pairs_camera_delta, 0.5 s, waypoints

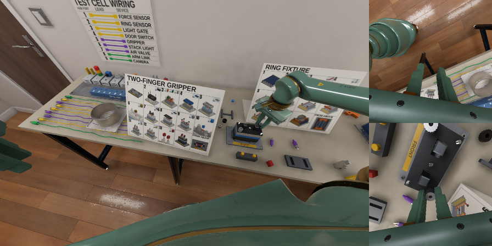R 351 5 566, 1 61 80, -47 -70 54, 17. L -348 80 261, 0 61 79, -62 -62 48, 25. Base. Camera 552, 0 -61 -80

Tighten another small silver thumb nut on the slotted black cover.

R: position x=-1 y=+0 z=+0 rotation rx=+0.3 ry=+10.0 rz=+13.7 grip=+15 | L: position x=+0 y=+0 z=+0 | base forward=+0 left=+0 turn_left=+0.0
